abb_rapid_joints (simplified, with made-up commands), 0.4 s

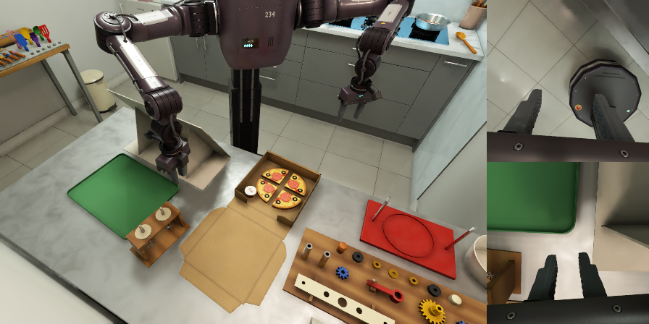R joints 104 56 -121 90 -71 6 71, 500 -359 91, 0 -3 -100, -79 61 -2, 24. L joints 118 72 -122 124 -81 4 -40, 381 307 152, 0 0 -100, 0 -100 0, 60. Torso joints 796. Base. Camera 1080 -260 750, -67 14 -73, 21 98 0
T_ROB_R: MoveAbsJ [103.5,56.3,-121.0,90.3,-70.9,5.9,70.8], v10, fine, tool0;
T_ROB_R: g_MoveTo 24.4;
T_ROB_L: MoveAbsJ [118.5,71.7,-122.3,123.7,-80.8,4.5,-40.2], v10, fine, tool0;
T_ROB_L: g_MoveTo 59.6;
Set_torso [795.7];
Set_base [0.0,0.0,0.0];

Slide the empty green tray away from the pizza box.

T_ROB_R: MoveAbsJ [101.8,64.6,-124.7,93.6,-65.7,3.8,73.4], v200, fine, tool0;
T_ROB_L: MoveAbsJ [118.5,71.3,-122.2,123.3,-80.8,4.7,-40.2], v10, fine, tool0;
Set_torso [794.4];
Set_base [0.0,0.1,0.0];
